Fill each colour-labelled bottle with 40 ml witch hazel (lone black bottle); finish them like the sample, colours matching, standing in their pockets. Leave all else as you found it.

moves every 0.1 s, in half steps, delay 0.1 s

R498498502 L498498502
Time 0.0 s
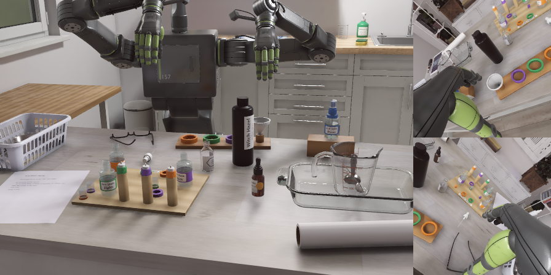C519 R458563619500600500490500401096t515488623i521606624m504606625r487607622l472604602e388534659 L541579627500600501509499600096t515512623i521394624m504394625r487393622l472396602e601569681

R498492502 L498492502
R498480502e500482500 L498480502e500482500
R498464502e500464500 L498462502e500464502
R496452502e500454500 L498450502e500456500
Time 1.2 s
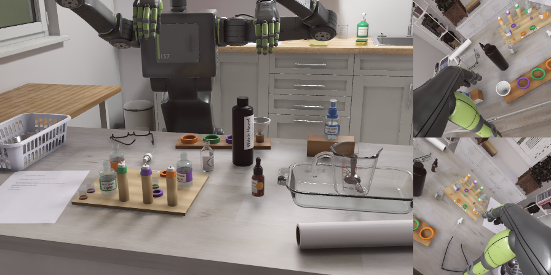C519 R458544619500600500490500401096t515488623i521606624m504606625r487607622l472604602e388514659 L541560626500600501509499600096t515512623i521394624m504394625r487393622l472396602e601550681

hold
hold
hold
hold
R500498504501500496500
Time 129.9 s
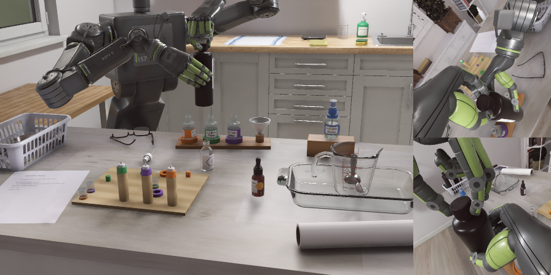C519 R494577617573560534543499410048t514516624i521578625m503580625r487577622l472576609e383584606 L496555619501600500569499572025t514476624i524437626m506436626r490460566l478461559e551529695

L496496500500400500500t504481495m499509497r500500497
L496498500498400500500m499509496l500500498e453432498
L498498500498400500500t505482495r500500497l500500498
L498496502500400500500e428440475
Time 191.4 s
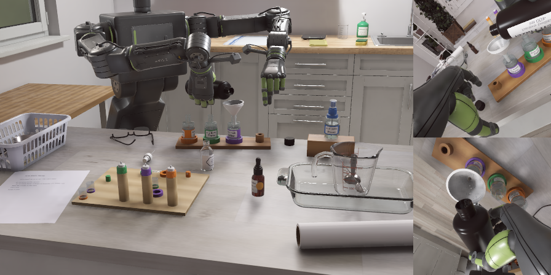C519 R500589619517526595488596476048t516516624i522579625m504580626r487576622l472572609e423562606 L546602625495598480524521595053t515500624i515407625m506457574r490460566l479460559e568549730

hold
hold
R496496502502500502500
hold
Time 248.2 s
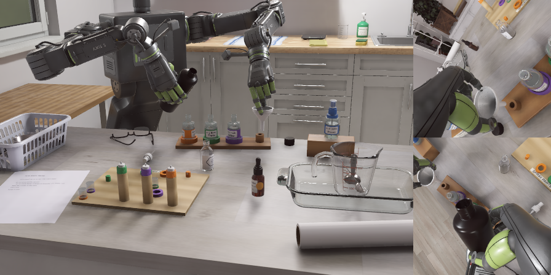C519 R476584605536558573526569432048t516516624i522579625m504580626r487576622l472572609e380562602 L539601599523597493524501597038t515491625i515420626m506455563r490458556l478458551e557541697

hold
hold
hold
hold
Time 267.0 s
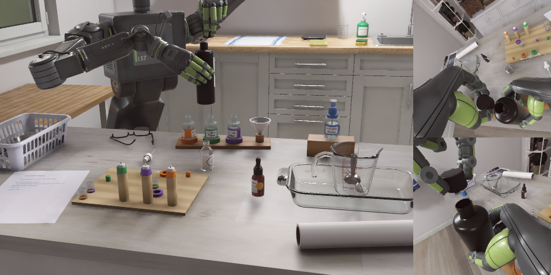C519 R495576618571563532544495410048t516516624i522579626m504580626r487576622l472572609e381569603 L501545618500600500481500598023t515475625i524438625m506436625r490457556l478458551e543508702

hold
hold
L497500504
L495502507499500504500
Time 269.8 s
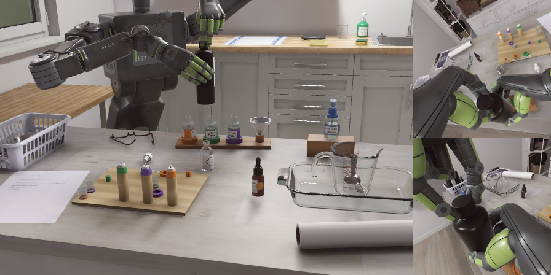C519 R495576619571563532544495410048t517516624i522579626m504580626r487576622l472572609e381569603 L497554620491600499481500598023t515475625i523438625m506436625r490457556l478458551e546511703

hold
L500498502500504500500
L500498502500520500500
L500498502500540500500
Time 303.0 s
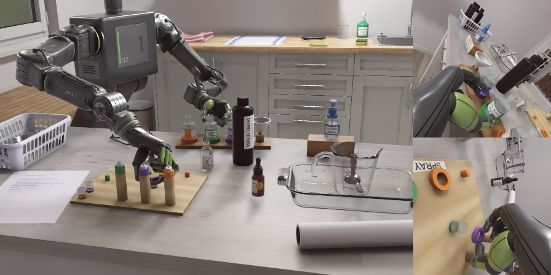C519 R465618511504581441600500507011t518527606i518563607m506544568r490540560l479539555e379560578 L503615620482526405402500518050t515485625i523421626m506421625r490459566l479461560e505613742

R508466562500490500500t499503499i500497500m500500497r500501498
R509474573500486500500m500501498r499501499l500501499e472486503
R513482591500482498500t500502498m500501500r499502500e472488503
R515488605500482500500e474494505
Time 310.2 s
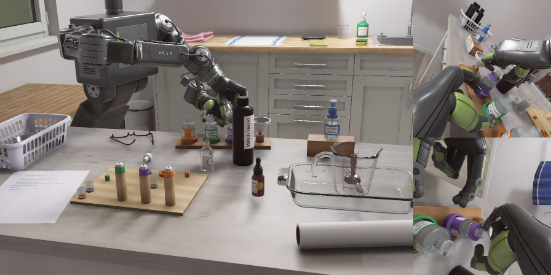C519 R519608597523580445577520561018t517523607i517569608m506545566r490542559l478541553e421551585 L503615620482526405402500518050t515485625i523421626m506421625r490459566l479461560e506613742

R489440495r500499505l501499504
R466448472504502500500m500500504r500499503
R439468449510506501500r500499503l500500502
R423484433512508503500
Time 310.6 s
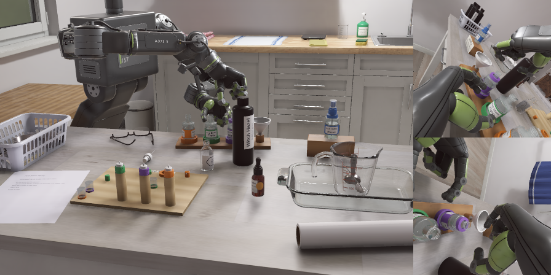C519 R518598596523580445577519561024t516519606i517575608m506544572r490541564l479539558e417546583 L503615621482526405402500518050t515485625i523421626m506421625r490459566l479461560e505613742

R417494428512506503500m500500501
R414498426514506502500e413506482
R417498430514506502500
R419496431512508503500
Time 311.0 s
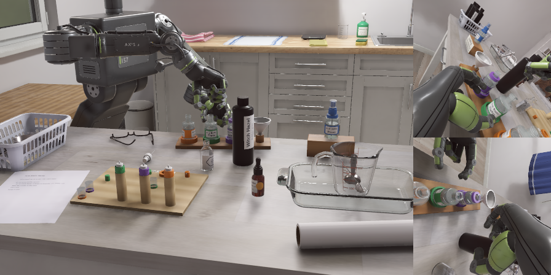C519 R498596579520586453580514558024t516519606i517575608m506544574r490540566l478539559e397547578 L503615620482526405402500518050t515485625i523421626m506421625r490459566l479461560e505613742

R417496430512508503500
R417496428512506503500
R417496428512506503500
R419496427512508503500e446506507
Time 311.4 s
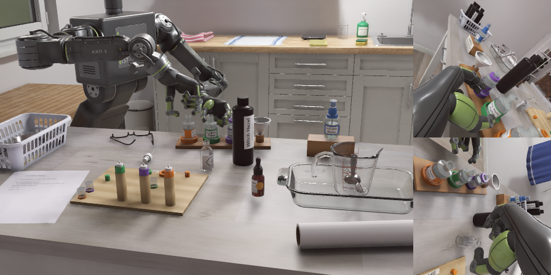C519 R482596565517590460582510556024t516519606i517575608m506544574r490540566l478539559e380551577 L503615620482526405402500518050t515485625i523421626m506421625r490459566l479461560e506613742

R417498428512508503500e453504508
R419498429512506503500e465506506
R424508435512506503500e474508505
R450542458512508503500
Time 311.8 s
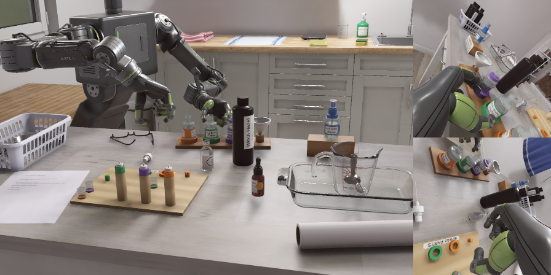C519 R464596549514594468585505552024t516519606i517575608m506544574r490540566l478539559e369552579 L503615620482526405402500518050t515485625i523421626m506421625r490459566l479461560e505613742

R478580483512508503500
R494594497512506503500
R500586500510506503500
R500562502506504501500
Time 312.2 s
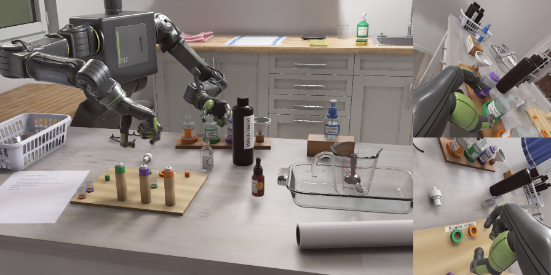C519 R454611541511597478588501548024t516519606i516575608m506544574r490540566l478539559e369557579 L503615620482526405402500518050t515485625i523421626m506421625r490459566l479461560e505613742

R500536504504502500500
R499514504
hold
hold
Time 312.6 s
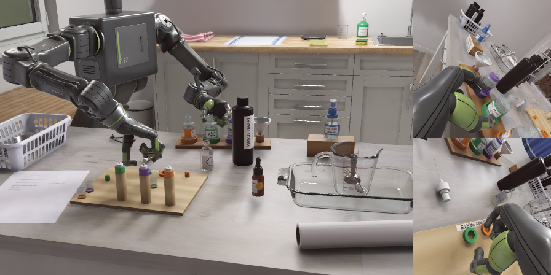C519 R455621541510598482589499546024t516519606i516575608m506544574r490540566l478539559e370560579 L503615620482526405402500518050t515485625i523421626m506421625r490459566l479461560e505613742

hold
R500498502
R500500504
R501506510
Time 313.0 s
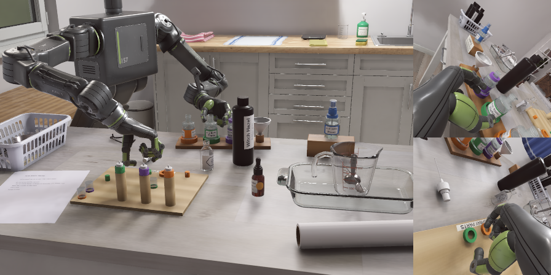C519 R454621541510598482589499546024t516519606i516575608m506544574r490540566l478539559e370560579 L503615620482526405402500518050t515485625i523421626m506421625r490459566l479461560e505613742

R500512514498500502500
R499520512
R501524510
R501524506e506502499
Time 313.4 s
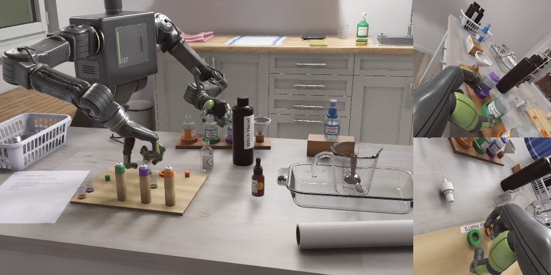C519 R455624543509598481589501546024t516519606i516575608m506544574r490540566l478539559e370560579 L503615620482526405402500518050t515485625i523421626m506421625r490459566l479461560e505613742

R500518504
R500508502
hold
hold
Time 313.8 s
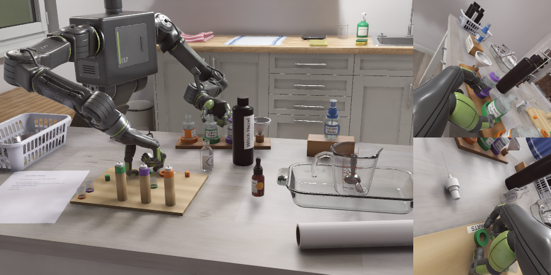C519 R455628543509598481589501546024t516519606i517574608m506544574r490540566l478539559e371561579 L503615620482526405402500518050t515485625i523421626m506421625r490459566l479461560e505613742

hold
hold
hold
hold
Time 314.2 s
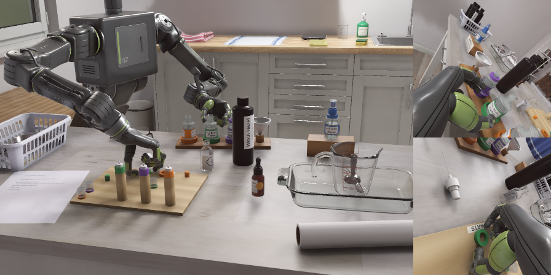C519 R455628543509598481589500546024t516519606i517574608m506544574r490540566l478539559e371561579 L503615620482526405402500518050t515485625i523421626m506421625r490459566l479461560e505613742

hold
Rt500504500i500495500
Rt501504500
R498498502500498500500i501495500
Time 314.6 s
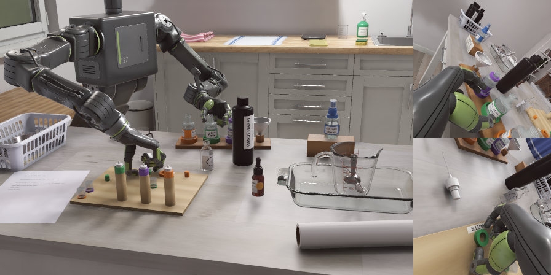C519 R455628543509598481589500546023t516520606i516574608m506544574r490540566l478539559e371561579 L503615620482526405402500518050t515485625i523421626m506421625r490459566l479461560e505613742

Ri501495500
Rt500503500i500495500
R500496502500498500500i500495500
Rt500503500i500495500
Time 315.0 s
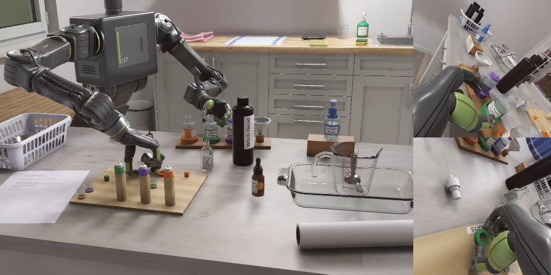C519 R455628543510598482588500547017t517524606i517568608m506544574r490540566l478539559e371561579 L503615620482526405402500518050t515485625i523421626m506421625r490459566l479461560e505613742

Rt500500499i500498499
Rt500503499i501496498m500500497r500501498l501500498
R499496504498498500500t500506498i501494497r500500497
R499486504m500500497l501500497
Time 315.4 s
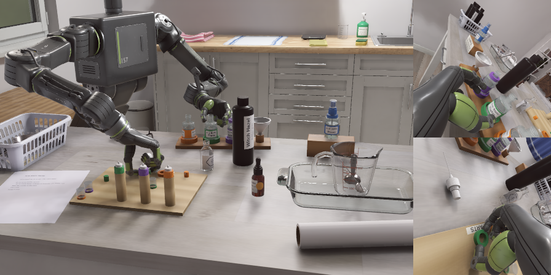C519 R455628543510598482588500548015t517525606i517566608m506544574r490540565l479539559e372561579 L503615620482526405402500518050t515485625i523421626m506421625r490459566l479461560e505613742

R500472504t501507498i501492497m500500497r500500497
R510464513m500500497r500500497l501500498
R519460524m500500497l500500498
R526462533m500500497r500500497l500500498
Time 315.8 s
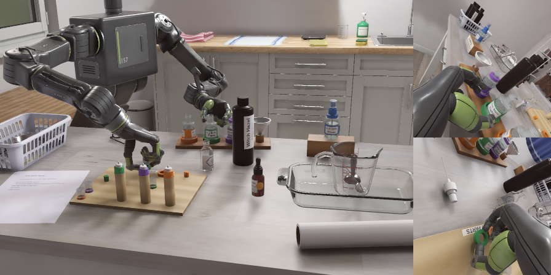C519 R456624544510598481588500548014t518526607i517566608m506544569r490540562l479539556e371560579 L503615620482526405402500518050t515485625i523421626m506421625r490459566l479461560e505613742

R533462542500498500500
R547462559m500500497r500501497l500501498
R559460571500498500500e526482495
R559464573500498500500m500500497r500501498l500501498e533482492
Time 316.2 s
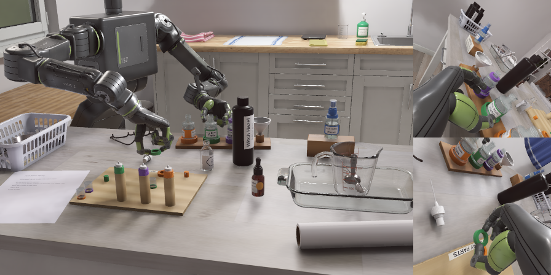C519 R462617551510598481587501549014t518526607i517566608m506544567r490540559l479539554e372558578 L503615620482526405402500518050t515485625i523421626m506421625r490459566l479461560e505613742

R557470570500498500500e536486496 L500498502498500500500
R550480564500498500500e538492495
R550480562t499507497m500501499r500501499l500501499e540488497 L498496502
R557478570500496500500
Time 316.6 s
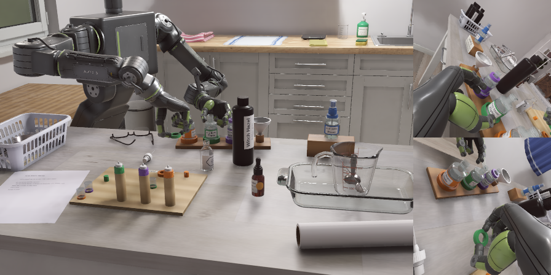C519 R476610568510598481586501550014t518526607i517566608m506544563r490541557l478541552e380554577 L503615620482526405402500518050t515485625i523421626m506421625r490459566l479461560e505613742

R564478579
R569478584r499502499
R568480582500498498500e567480506
R562482577500496498500
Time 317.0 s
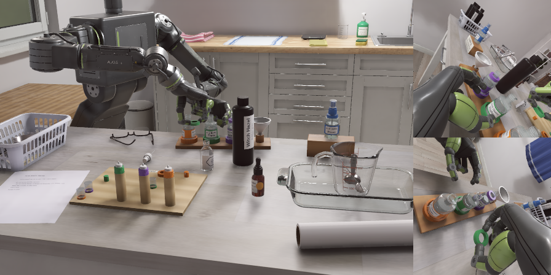C519 R490606584510598482585501552014t517526607i517566608m506545563r490542556l478542551e392552577 L503615620482526405402500518050t515485625i523421626m506421625r490459566l479461560e505613742

R553484568
R538488550
R524492529
R510496513
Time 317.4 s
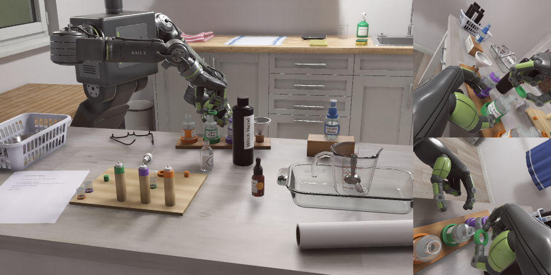C519 R502603598511598482585501553014t517526607i517566608m506545563r489543556l478542551e405548579 L503615620482526405402500518050t515485625i523421626m506421625r490459566l479461560e505613742

hold
hold
R496498502
R495498505500498502500
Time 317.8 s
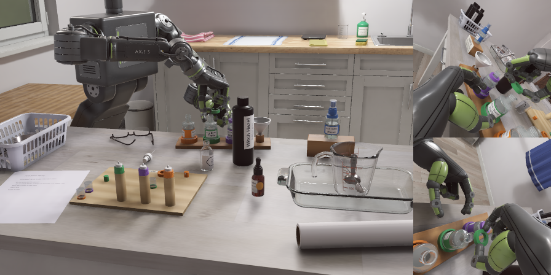C519 R504603599511598482585500553014t517526607i517566608m506545563r489543556l478542551e406548580 L503615620482526405402500518050t515485625i523421626m506421625r490459566l479461560e505613742

R493500507
R491502507500500504500
R489502507
R491500507500500504500
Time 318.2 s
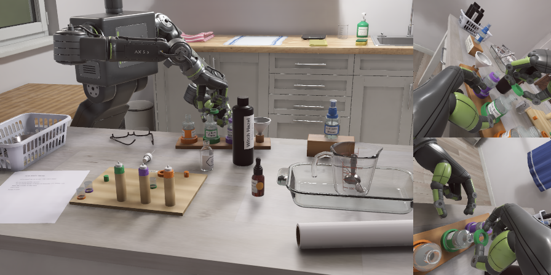C519 R502603600510598482584501554014t517526607i517566608m506545563r489543556l478542551e406548580 L503615620482526405402500518050t515485625i523421626m506421625r490459566l479461560e505613742

R491502507502500504500
R491502509
R493500507500500502500
R497500504
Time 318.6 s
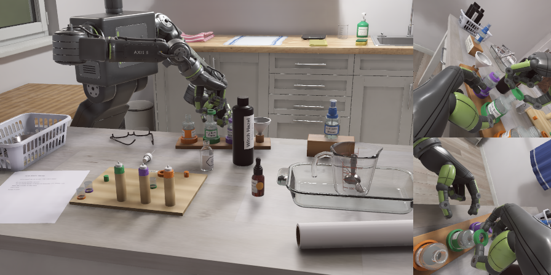C519 R500604601507598484584503554014t517526607i517566608m506545563r489543556l478542551e405548579 L503615620482526405402500518050t515485625i523421626m506421625r490459566l479461560e505613742

R500502502
R500506502
R500506502
R498508502
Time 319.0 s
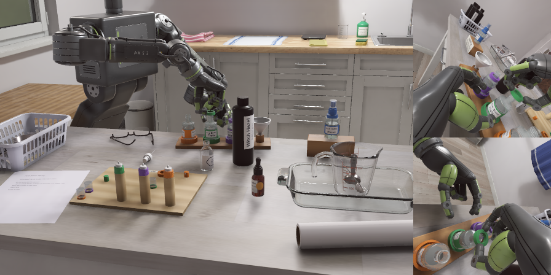C519 R500605601506598484584504554014t517526607i517566608m506545563r489543556l478542551e405549579 L503615620482526405402500518050t515485625i523421626m506421625r490459566l479461560e505613742

R498510502
R498510502
R498508502
R498508502
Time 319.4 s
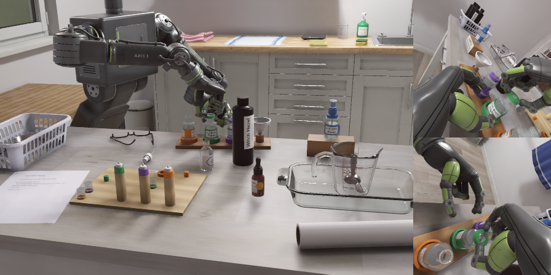C519 R500608601506598484584504554014t517526607i517566608m506545563r489543556l478542551e405550579 L503615620482526405402500518050t515485625i523421626m506421625r490459566l479461560e505613742

R499510504
R498510502
hold
R500500502
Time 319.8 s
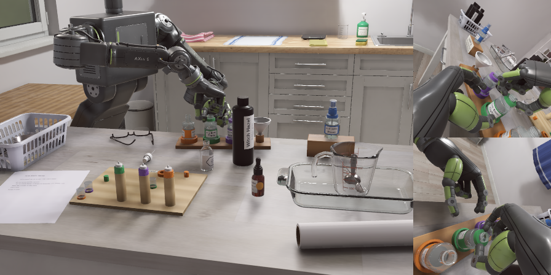C519 R500610601506598484584504554014t517526607i517566608m506545563r489543556l478542551e406551579 L503615620482526405402500518050t515485625i523421626m506421625r490459566l479461560e505613742

hold
hold
hold
hold
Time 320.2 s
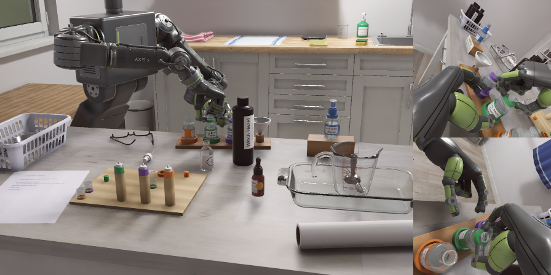C519 R500611601506598484584504554014t517526607i517566608m506545563r489543556l478542551e406551579 L503615620482526405402500518050t515485625i523421626m506421625r490459566l479461560e505613742

hold
hold
R500496504
hold
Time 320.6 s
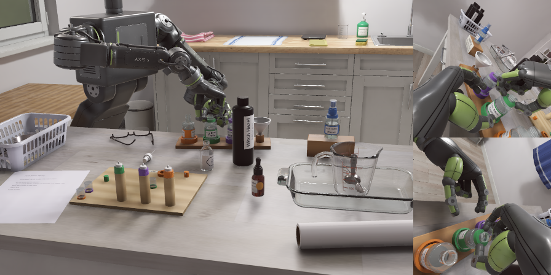C519 R500611601506598484584504554014t517526607i517566608m506545563r489543556l478542551e406551579 L503615620482526405402500518050t515485625i523421626m506421625r490459566l479461560e505613742

hold
hold
R498498500t500504498i501495498
R500496498t500501500i500499500e504492501
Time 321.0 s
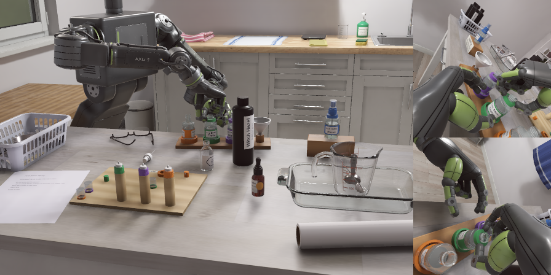C519 R500610602506598483584504554014t517526607i517566608m506545563r489543556l478542551e406551579 L503615620482526405402500518050t515485625i523421626m506421625r490459566l479461560e505613742

R500496498500498500500t500498500i500502500
R500494502t499496501i499504500
R498486502t499492500i499508499m500500502r500499501l500499501
R498472500m500499506
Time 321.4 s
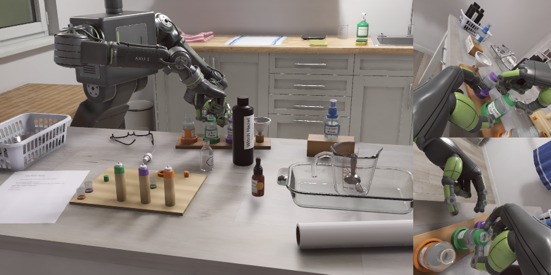C519 R500610601506598484584504555017t517524607i517568608m506545563r489543556l478542551e406550579 L503615620482526405402500518050t515485625i523421626m506421625r490459566l479461560e505613742

R497460490t500497499r500498506l501498505
R496456480i500501500m500500506r500499504l501499504
R495470472500502500500m500500506r500499507l500500504
R494484465500504500500l501499504
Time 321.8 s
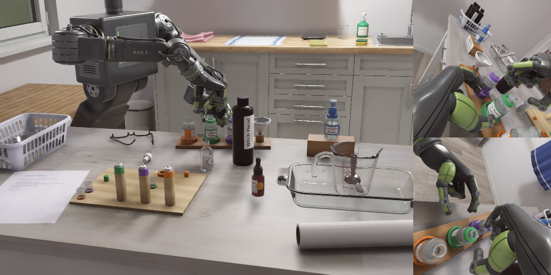C519 R500603599507598484584504555025t516519607i516575608m506544569r490541560l478540555e405548579 L503615620482526405402500518050t515485625i523421626m506421625r490459566l479461560e505613742

R492492449500508498500m500500503r500499505l501499504
R488496431498512498500r500500502
R483498413498514498500m500500501r500500501e479502496
R478496404500514498500
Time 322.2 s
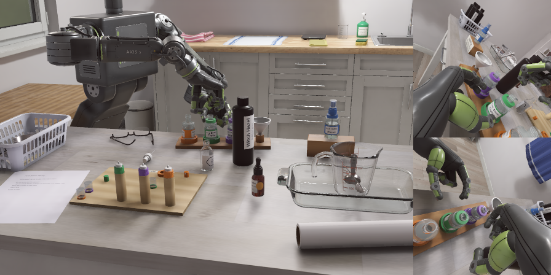C519 R498601589507598483586503551025t517519606i516575608m506544574r490540565l479539559e401549578 L503615620482526405402500518050t515485625i523421626m506421625r490459566l479461560e505613742

R471496409500512498500
R462498420498512498500
R445502430498512498500
R428508436498512500500e439506497
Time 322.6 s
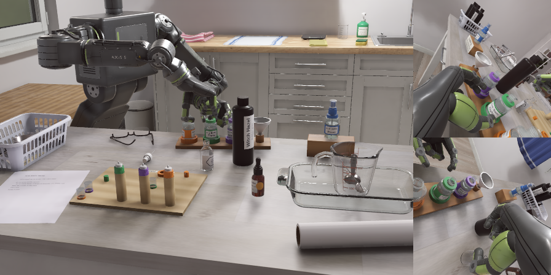C519 R492601567506598482591502541025t517519606i516575608m506544574r490541566l479539559e395551577 L503615620482526405402500518050t515485625i523421626m506421625r490459566l479461560e505613742

R430522442498512500500e449508498
R445534448500510498500e460512501
R458546451500510498500
R463548448498512498500
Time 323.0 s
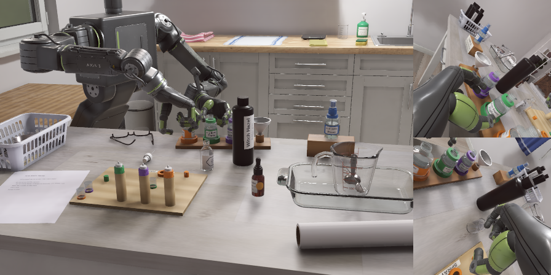C519 R479605555505598481594501534025t517519606i516575608m506544574r490541566l479539559e383553577 L503615620482526405402500518050t515485625i523421626m506421625r490459566l479461560e505613742

R468552450498512500500
R470548453500512500500
R478536464500508498500
R487522477498504498500
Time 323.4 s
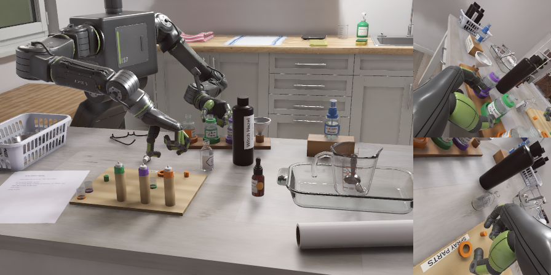C519 R470618542504598480597501524025t517519606i516575608m506544574r490541566l479539559e380557577 L503615620482526405402500518050t515485625i523421626m506421625r490459566l479461560e505613742

R495510491498502500500
hold
hold
hold
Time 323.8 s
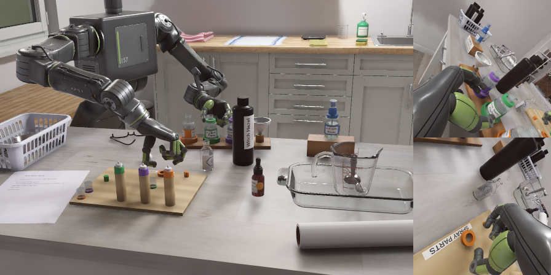C519 R468621538504598480597500522025t517519606i516575608m506544574r490541566l479539559e380559577 L503615620482526405402500518050t515485625i523421626m506421625r490459566l479461560e505613742

hold
R495502509
R492510515
R492520513
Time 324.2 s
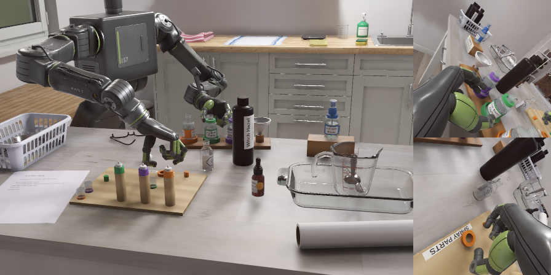C519 R468622539504598480597500522025t517519606i516575608m506544574r490541566l479539559e380559577 L503615620482526405402500518050t515485625i523421626m506421625r490459566l479461560e505613742

R495524509500500498500
R497524506
R499518504
hold
